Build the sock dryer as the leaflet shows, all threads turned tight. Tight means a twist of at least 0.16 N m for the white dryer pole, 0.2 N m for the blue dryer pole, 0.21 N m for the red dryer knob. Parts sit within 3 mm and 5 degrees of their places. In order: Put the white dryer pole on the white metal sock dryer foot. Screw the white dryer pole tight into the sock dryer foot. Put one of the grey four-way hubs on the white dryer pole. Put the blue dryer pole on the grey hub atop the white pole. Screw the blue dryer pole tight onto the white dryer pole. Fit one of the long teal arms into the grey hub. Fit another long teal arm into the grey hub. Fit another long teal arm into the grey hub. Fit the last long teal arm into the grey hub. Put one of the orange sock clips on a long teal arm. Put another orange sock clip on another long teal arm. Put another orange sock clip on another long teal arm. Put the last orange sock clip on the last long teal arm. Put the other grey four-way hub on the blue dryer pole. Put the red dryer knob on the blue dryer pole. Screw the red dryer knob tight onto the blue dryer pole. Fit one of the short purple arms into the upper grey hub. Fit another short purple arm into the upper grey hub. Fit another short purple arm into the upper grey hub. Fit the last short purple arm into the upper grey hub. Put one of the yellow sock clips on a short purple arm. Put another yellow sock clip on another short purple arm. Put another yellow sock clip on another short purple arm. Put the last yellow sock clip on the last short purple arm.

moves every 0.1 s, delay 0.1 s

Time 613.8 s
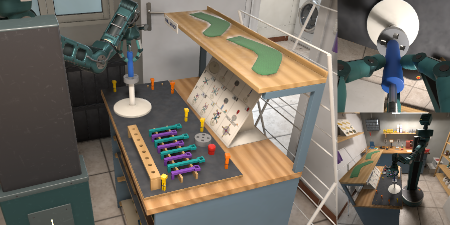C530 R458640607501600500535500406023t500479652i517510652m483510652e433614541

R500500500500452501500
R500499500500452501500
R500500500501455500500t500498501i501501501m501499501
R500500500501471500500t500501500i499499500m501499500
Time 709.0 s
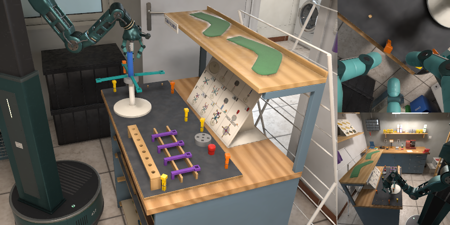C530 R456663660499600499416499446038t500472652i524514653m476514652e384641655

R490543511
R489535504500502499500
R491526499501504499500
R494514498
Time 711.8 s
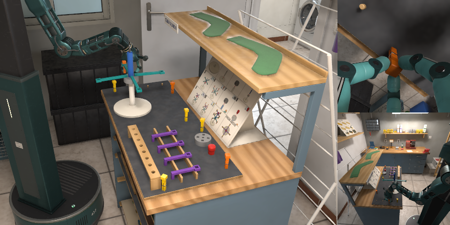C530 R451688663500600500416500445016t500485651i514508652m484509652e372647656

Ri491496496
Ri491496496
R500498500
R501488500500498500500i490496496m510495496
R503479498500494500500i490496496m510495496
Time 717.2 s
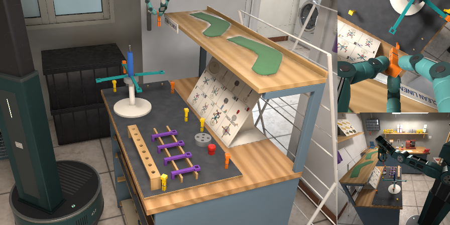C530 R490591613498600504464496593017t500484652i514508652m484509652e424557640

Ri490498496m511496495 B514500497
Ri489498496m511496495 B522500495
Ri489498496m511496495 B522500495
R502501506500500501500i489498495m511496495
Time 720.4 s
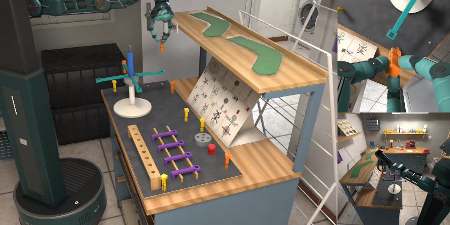C530 R493624618498600504465495594017t500484652i514508652m484509652e428591646

R500521500t499502499i489498495m512497495e500520500
R500520501t499502499i490498496m512497495e500520500
R500518501t499502499i490498496m512497495e500518500
R500515500i490498496m512497495e499514500
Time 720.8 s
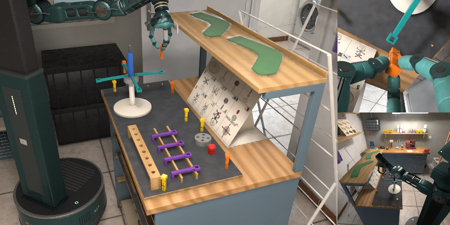C530 R493631618498600504465495594017t500484652i514508652m484509652e428597646

R500510500i490498496m512497495e499508500
Ri489498496m512497496e498503499
Ri489498496m512497496
Ri489498495m512497495
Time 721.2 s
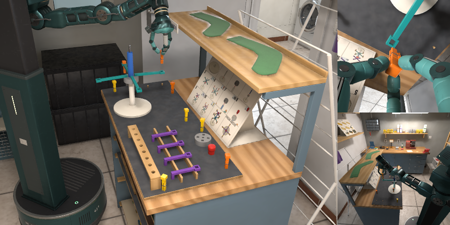C530 R493635618498600505465495594017t500484652i514508652m484509652e428601646

Ri489498496m512497495
Ri489498496m512497495
R500502500i489498496m512497495
R500509500i489498495m512497494
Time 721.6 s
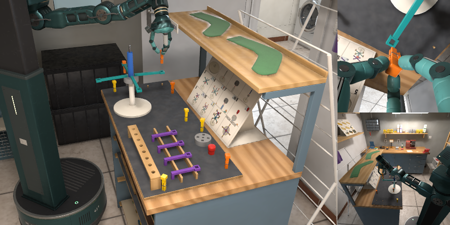C530 R493635618498600504465495594017t500484652i514508653m484509652e428601646

R500516500i489498495m512497494
R500519500i489498495m512497495
R500517500i489498495m512497495
R499510500i489498495m512497495
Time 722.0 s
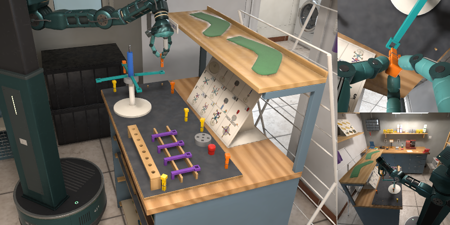C530 R493641618498600504465495593017t500484652i514508653m484509652e428607646

Ri489498495m512497495
Ri489498495m512497495
R500500500i489498495m512497495
Ri489498495m512497495
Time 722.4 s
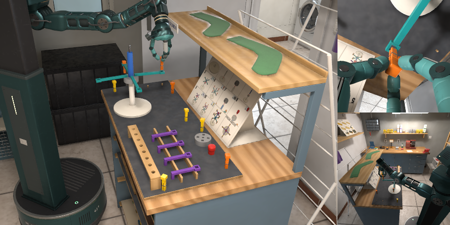C530 R492643618498600504465495594017t500484652i514508652m484509652e428610646

Ri489498495m512497495
Ri489498496m512497495
R500502502499499500500i489498496m512497495
R500504503497499500500i489498496m512497495
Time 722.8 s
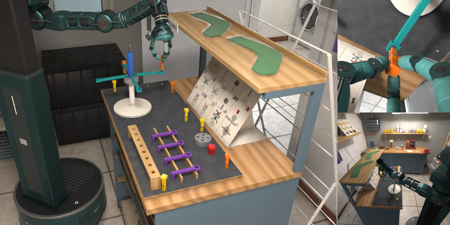C530 R493643618498600504464496593017t500484652i514508653m484509652e428611646

R500505502i489498495m512497495
R500504501i489498495m512497495
R500504500i489498495m512497495
R499504500i489498495m512497495
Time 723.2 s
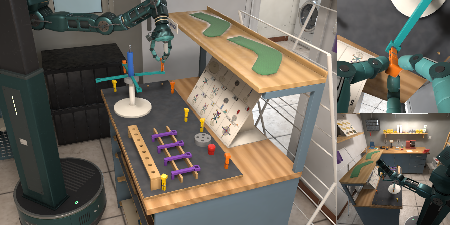C530 R493645619498600502464498593017t500484652i514508652m484509652e429614647

R499504500i489498495m512497495
R500504500i489498495m512497495
Ri489498495m512497495
Ri489498495m512497495
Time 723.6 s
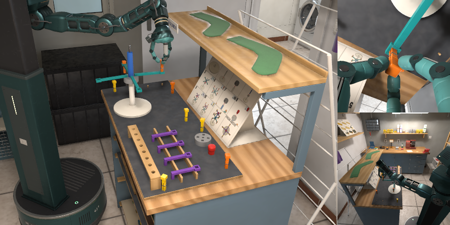C530 R493647619498600502464498593017t500484652i514508652m484509652e428615647

Ri489498495m512497495
Ri489498496m512497495
R499501500i489498496m512497495
R499506500i489498495m512497495
R500512500i489498495m512497495
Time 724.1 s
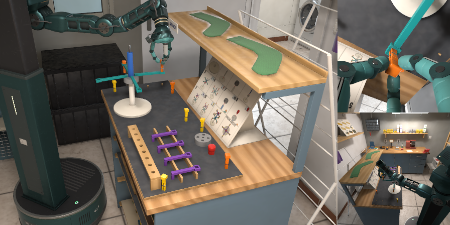C530 R493648619498600502464498593017t500484652i514508653m484509652e428617647

R500516500i489498495m512497495
R500516500i489498495m512497495
R499514500i489498495m512497495
R499511500i489498495m512497495
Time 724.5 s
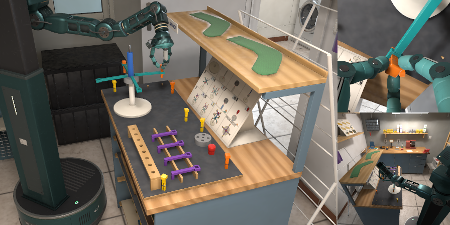C530 R493654619498600502464498593017t500484652i514508652m484509652e428621647

R499509500i489498495m512497495
R500506500i489498496m512497495
R500504500i489498496m512497495
R500503500t500502500i492498497m508498497
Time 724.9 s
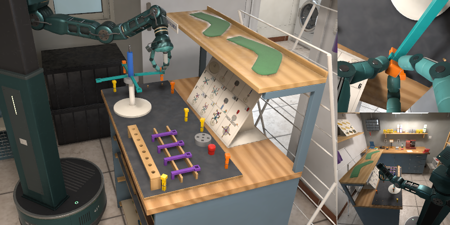C530 R492657619498600502464498593017t500484652i514508652m484509652e428624647

Rt500501500i498500499m502499499
Rt500499500i501500500m499500500
Rt500498500i502501500
Rt500497499i502501500m499501499
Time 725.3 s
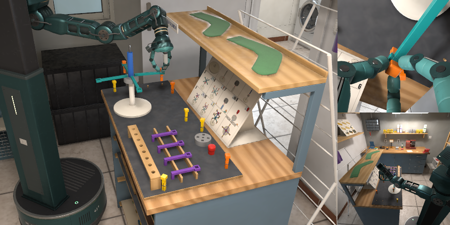C530 R493657619498600502464498593019t500483652i514508652m482510653e428624647

Ri503502500m499501499
Rt500495500i506504501m496502500
Ri507504501m496502500
Rt500496501i508504501m498501500
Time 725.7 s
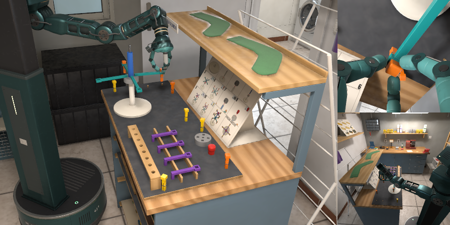C530 R492657619498600502464498593025t500479651i516509651m480512652e428624647

Ri507504502
Ri507504502m501499500
hold
Ri505503502
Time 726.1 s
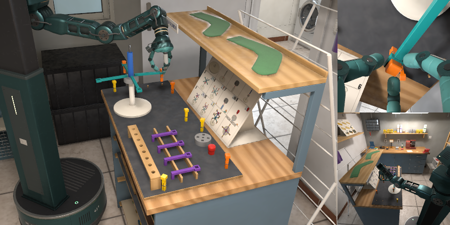C530 R492657619498600502464498593031t500477652i521512652m479512652e428624647

hold
R500500500500500500500i498499500
Ri496498499
R500496500t500498500i497498499m499501500
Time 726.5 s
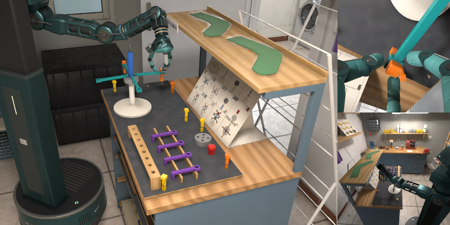C530 R492658619497600502464497593032t500477652i523513653m480512652e428624647

R500483501500501500500
R500472503499504500500
R499473510499514499500
R497482518498524499500t500499500i501500500m499501500
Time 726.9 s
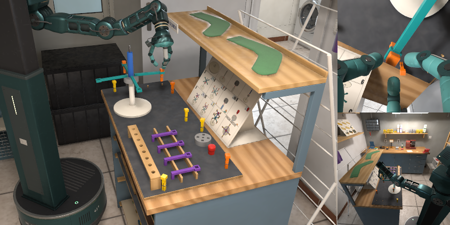C530 R492649620498600501473498596033t500475652i522513652m479512652e429616648

R495493524498530500500
R495501527499531500500
R497508526501531498500
R501511523504531494500
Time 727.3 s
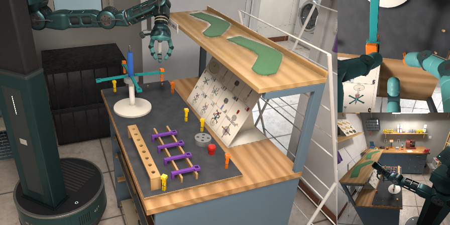C530 R491649631500600501517499599035t500474652i522513652m478513652e430606655

R507511517507529490500e498484503
R514510512508526487500e497488499
R518508508509525485500e500494494
R519507505510525485500e501507491
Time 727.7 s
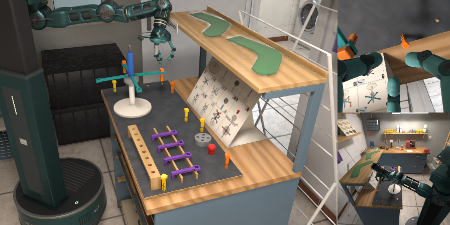C530 R495653637516598507549486586035t500474652i522513652m478513652e429601655

R518506501510525487500e499508492
R516506498510526488500t500499500i501501500m499501500e499507491
R514506498510527489500e500505490
R512506498511527491500
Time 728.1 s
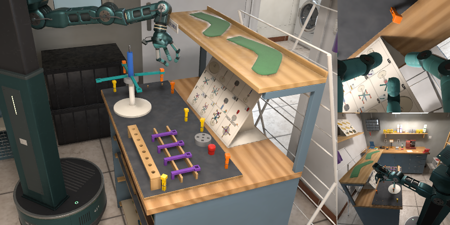C530 R504656637540591511574461555037t500473652i523513652m477513652e429605651

R511503498511528492500
R509505498512528494500
R507504499512528495500
R505504499511528497500
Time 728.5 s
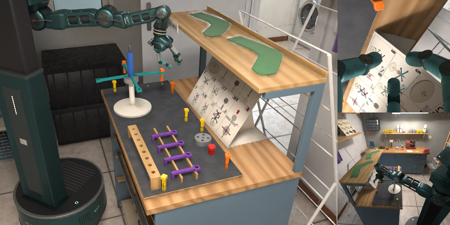C530 R508657637552585506584448514038t500473652i524514653m476514652e429606648

R503504500511528499500
R501503502511529500500e500507496
R499503503511529501500
R497504503511528503500
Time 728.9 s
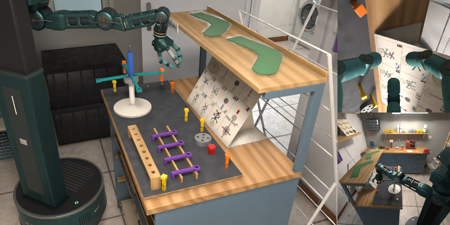C530 R509659637553585497581449470038t500473652i524514653m476514652e429610647

R495504503511528505500
R493503504511528506500
R491504505510526507500
R490505505510525507500e500508498
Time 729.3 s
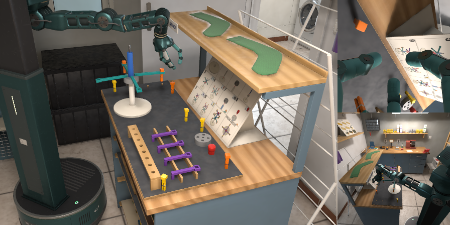C530 R506661639543590491565463433038t500473652i524514653m476514652e428609646

R490506505509525508500e501509498
R489507504509525509500e501507496
R489506504510525510500e500504495
R487510504510526510500t500499500
